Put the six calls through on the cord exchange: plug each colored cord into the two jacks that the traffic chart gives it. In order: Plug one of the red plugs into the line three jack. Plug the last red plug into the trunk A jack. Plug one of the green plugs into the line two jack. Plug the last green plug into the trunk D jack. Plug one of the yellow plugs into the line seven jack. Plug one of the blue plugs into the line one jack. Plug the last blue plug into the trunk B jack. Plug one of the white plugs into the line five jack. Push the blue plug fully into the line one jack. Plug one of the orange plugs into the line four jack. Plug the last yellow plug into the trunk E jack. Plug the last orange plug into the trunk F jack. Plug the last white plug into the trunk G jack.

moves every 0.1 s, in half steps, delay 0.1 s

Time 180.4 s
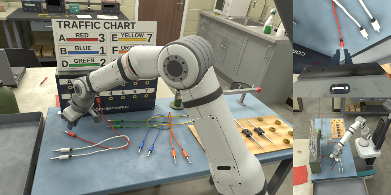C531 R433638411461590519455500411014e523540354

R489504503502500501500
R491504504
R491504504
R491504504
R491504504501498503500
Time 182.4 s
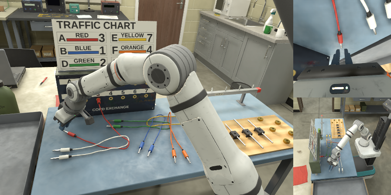C531 R423644415458589520457500410014e515547358

R497510501
R500510500
R500510500
R500510500
R500510500
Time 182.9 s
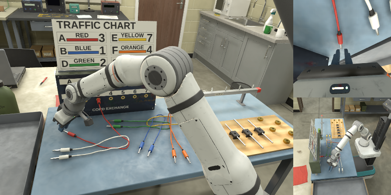C531 R422646416458589519458500409014e514549359

R500508500
R500510500
R500510500
R500508500
hold
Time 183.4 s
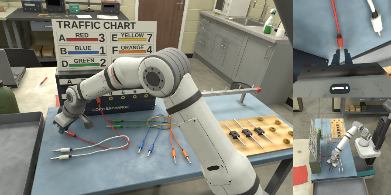C531 R422649416458589519458500409014e513550360

R501502498
hold
hold
hold
R500498500502500501522
hold
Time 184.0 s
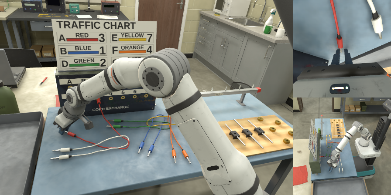C531 R422649416458589520458500409014e513550360

hold
R502500501
R505500499
R509500496
R513498494
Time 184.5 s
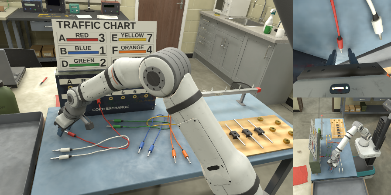C531 R423649415457588520458500409036e513549359

R518498492
R521500492
R522500490500500500497
R522500490
R521498492
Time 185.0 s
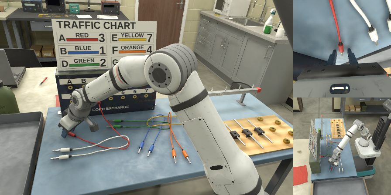C531 R428649413457588520458500409033e516546358

R517500494
R515500495
R510498494499500502500
R510498494499500502497
R507500497500500500507
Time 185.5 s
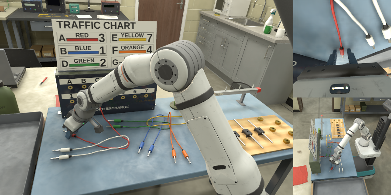C531 R432649412457588520458500409033e519544357

R504500498
hold
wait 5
R499502502
hold
R499500502
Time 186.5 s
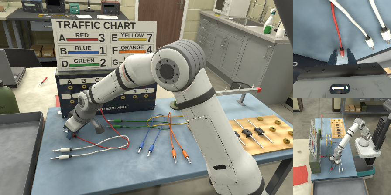C531 R433649411457588520458500409030e520543356

R499498502500502500470
R500500500
hold
hold
R500500500
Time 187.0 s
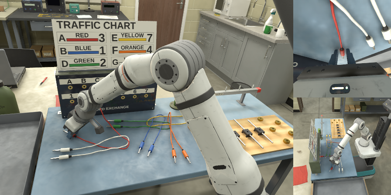C531 R433650412457588520457500410021e519544356

hold
hold
hold
R500476500502504501500
R501448503502510501500
R500418507500522500500
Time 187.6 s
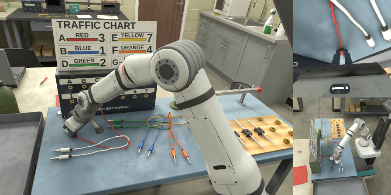C531 R432648412457588521456500410013e520543356

R499404513498536499500
R498406520501548498500
R497414524501556498500
R497424524500558500500
R497434524500556500500
